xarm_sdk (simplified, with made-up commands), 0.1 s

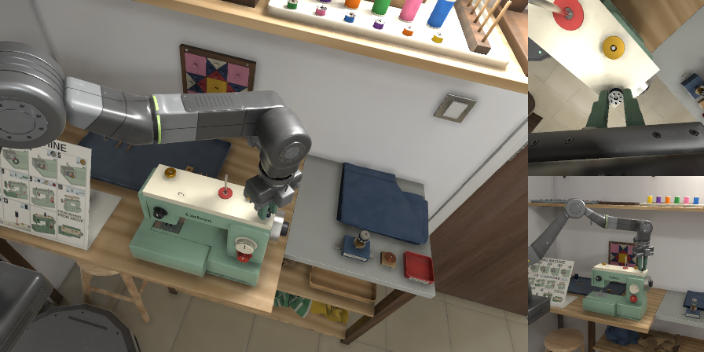R 378 -587 294, 0 0 -100, 77 -64 0, 19. Base. Camera -25 -602 892, 64 6 -77, 23 -96 12
arm.set_servo_cartesian([378.2, -586.9, 294.5, 179.7, 0.0, 50.1])
arm.set_gripper_position(148)
base.move(0.0, 0.0, 0.0)

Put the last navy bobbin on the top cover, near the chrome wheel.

arm.set_servo_cartesian([378.3, -586.7, 289.6, 179.8, 0.0, 50.1])
arm.set_gripper_position(111)
